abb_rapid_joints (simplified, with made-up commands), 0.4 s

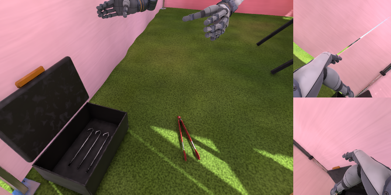R joints -45 37 -38 116 90 93 19, 228 -278 566, 98 -8 -17, -6 -99 11, 96, tips 15 -12 123, 21 106 124, 4 106 125, -13 107 122, -28 104 102. L joints -33 18 -18 118 45 9 38, 363 60 600, 57 -80 -16, -82 -56 -15, 96, tips 15 12 123, 21 -106 124, 4 -106 125, -13 -107 122, -28 -104 102. Torso joints 288. Camera 905 53 760, -72 -19 -67, -27 96 1
T_ROB_R: MoveAbsJ [-44.5,37.1,-38.3,115.8,90.1,92.7,18.7], v10, fine, tool0;
T_ROB_R: g_MoveTo 96.0;
T_ROB_R: Set_thumb [14.9,-12.0,123.1];
T_ROB_R: Set_index [21.1,105.6,124.3];
T_ROB_R: Set_middle [3.9,106.3,125.3];
T_ROB_R: Set_ring [-12.6,106.7,121.6];
T_ROB_R: Set_little [-28.2,104.3,102.2];
T_ROB_L: MoveAbsJ [-33.4,17.8,-17.5,118.1,44.8,9.0,37.6], v10, fine, tool0;
T_ROB_L: g_MoveTo 96.0;
T_ROB_L: Set_thumb [15.0,11.9,123.1];
T_ROB_L: Set_index [21.1,-105.6,124.2];
T_ROB_L: Set_middle [4.0,-106.2,125.3];
T_ROB_L: Set_ring [-12.6,-106.9,121.5];
T_ROB_L: Set_little [-28.2,-104.4,102.2];
Set_torso [288.3];

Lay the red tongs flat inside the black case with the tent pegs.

T_ROB_R: MoveAbsJ [-43.8,37.8,-38.6,116.1,90.4,91.0,18.0], v30, fine, tool0;
T_ROB_R: g_MoveTo 79.5;
T_ROB_R: Set_thumb [14.9,0.0,124.1];
T_ROB_R: Set_index [21.1,92.2,125.4];
T_ROB_R: Set_middle [3.9,94.3,125.3];
T_ROB_R: Set_ring [-12.6,94.7,121.6];
T_ROB_R: Set_little [-28.1,95.3,107.2];
T_ROB_L: MoveAbsJ [-33.3,17.6,-17.3,118.2,44.4,7.9,37.0], v10, fine, tool0;
T_ROB_L: g_MoveTo 80.0;
T_ROB_L: Set_thumb [15.0,1.0,124.1];
T_ROB_L: Set_index [21.1,-92.2,125.4];
T_ROB_L: Set_middle [4.0,-94.2,125.3];
T_ROB_L: Set_ring [-12.6,-94.9,121.5];
T_ROB_L: Set_little [-28.1,-95.3,107.2];
